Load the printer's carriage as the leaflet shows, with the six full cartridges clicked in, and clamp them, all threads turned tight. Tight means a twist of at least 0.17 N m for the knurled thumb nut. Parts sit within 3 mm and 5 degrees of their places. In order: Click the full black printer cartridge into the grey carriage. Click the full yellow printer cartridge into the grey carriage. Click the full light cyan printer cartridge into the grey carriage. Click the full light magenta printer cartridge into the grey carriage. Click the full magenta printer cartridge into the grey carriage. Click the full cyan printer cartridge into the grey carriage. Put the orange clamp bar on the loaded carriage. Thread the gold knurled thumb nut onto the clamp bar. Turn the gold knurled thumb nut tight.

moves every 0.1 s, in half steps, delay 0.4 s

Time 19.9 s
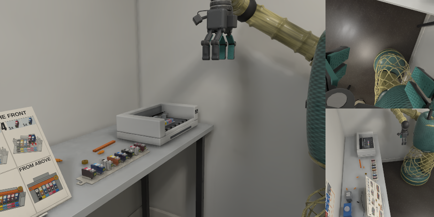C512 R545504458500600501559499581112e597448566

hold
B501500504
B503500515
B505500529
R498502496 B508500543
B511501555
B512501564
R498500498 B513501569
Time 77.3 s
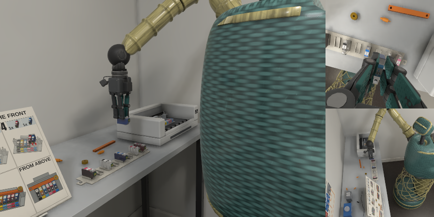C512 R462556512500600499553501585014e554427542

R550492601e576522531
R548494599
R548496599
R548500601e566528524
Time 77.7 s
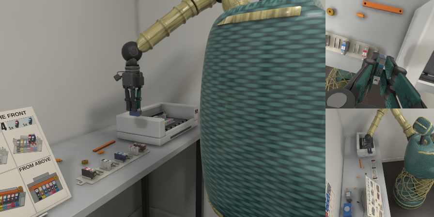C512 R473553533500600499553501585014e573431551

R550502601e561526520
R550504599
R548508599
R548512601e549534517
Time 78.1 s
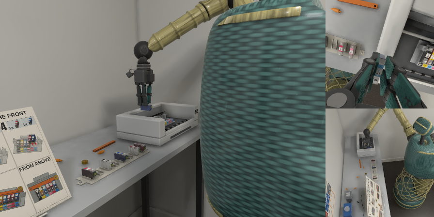C512 R483552555500600499553501585014e590437558

R548518599e543532515
R546526591e535534518
R539534578
R525542551
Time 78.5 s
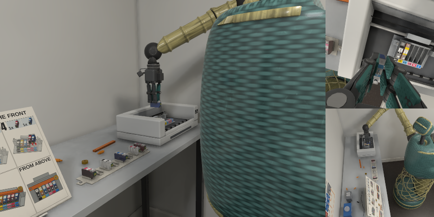C512 R494554576500600499553501585014e602445563

R509540523
R502522508
hold
hold
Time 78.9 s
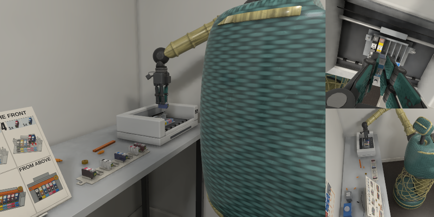C512 R502561592500600499553501585014e608453567

hold
R482512507502502500500
R469522512
R469530512
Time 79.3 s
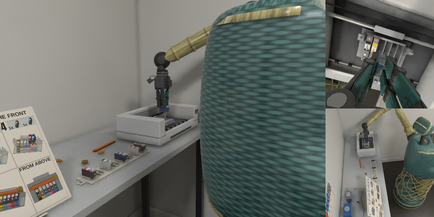C512 R503563593500600500553500585014e608454567

R480530507
R494518502
R498504500
hold
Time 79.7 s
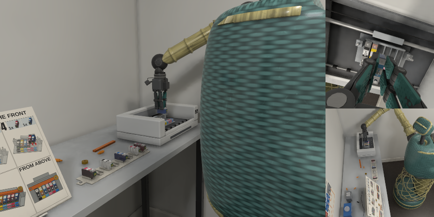C512 R498568595501600500554499584014e601455569

hold
hold
hold
R500498498
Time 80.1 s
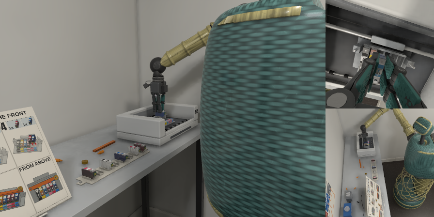C512 R497570596500600500554500584014e600456569

hold
R500498498
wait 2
R500500498
R500506498
R500510500
R500510500498498500500e496502500
R500510500
R500510498
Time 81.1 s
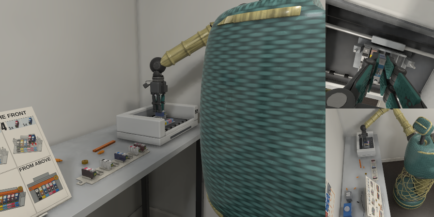C512 R497570596500600500554500584014e600456570

R500510498
R500510498
R500510498
R500510498
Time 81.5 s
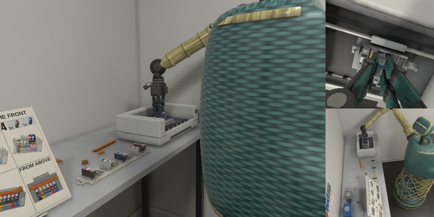C512 R497573596500600499553500585014e599457570

R500510500
R500510500
R500510500
R500508498
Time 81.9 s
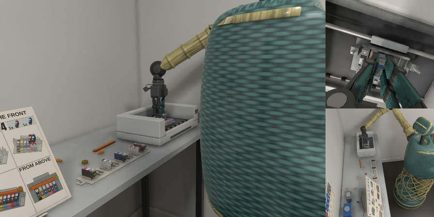C512 R497575596500600499553500585014e598458570

hold
R500502496500500500500
hold
R500498498
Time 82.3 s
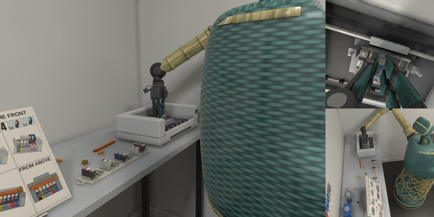C512 R497577596500600500553500585014e597459571

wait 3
R500498498500500500510
R500498498500500500507
hold
hold
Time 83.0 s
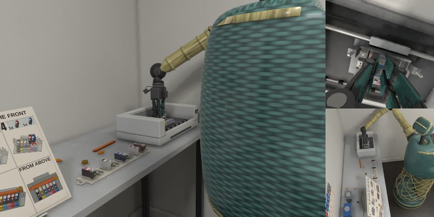C512 R497578596500600500553500585014e597459571

hold
R500492498
R500480498
R500478498
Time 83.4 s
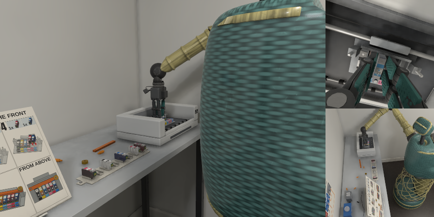C512 R497578596500600500553500585021e597459571

R500486498
hold
hold
R500500500500500500479
R500498498
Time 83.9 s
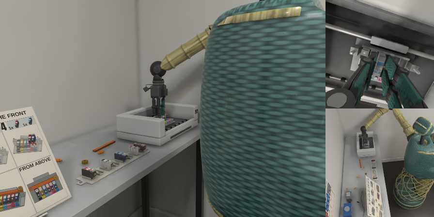C512 R497574596500600500553500585021e599458570

hold
hold
R500500500
R500508500
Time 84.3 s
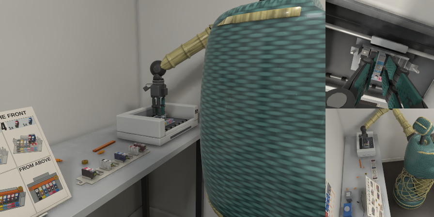C512 R497574596500600500553500585014e599458570

R500514498
R500518498
R500518498
R500520500
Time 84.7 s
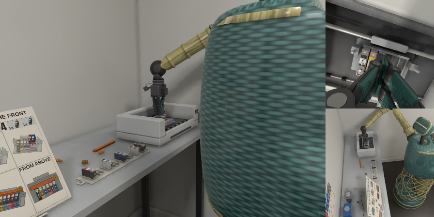C512 R497574596500600500553500585000e599458570

R500524500
hold
hold
R502510500
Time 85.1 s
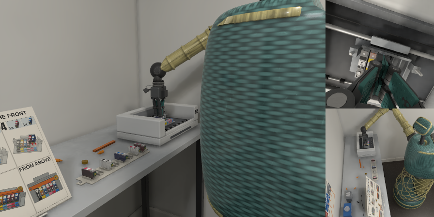C512 R497577595500600500553500585000e598459571

R502494500
R500470498e509484491
R497438490
R492418474500500500509
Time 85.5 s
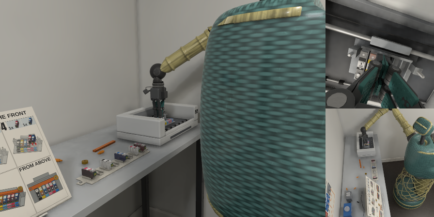C512 R497578596500600500553500585000e597459571

R485424447
R475440425500500498516e492454474
R471456412e478454473
R470464404500500500507e474458476
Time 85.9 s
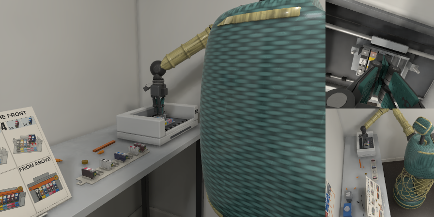C512 R497570595499600500553500585000e601455569

R470474400e471462478
R470482400498500500507e465464478
R468492398
R468498398498500500503
